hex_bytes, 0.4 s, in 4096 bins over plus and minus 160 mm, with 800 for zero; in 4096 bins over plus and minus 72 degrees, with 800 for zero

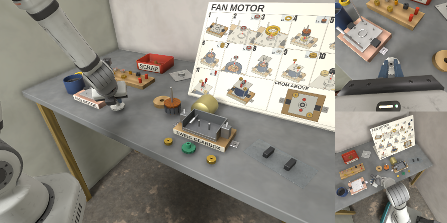R -230 418 712, -6 77 64, 99 -1 11, 14. Base. Camera 461, -4 56 83, 100 8 0

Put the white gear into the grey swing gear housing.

A768AC4A67887FE891ED2800800800
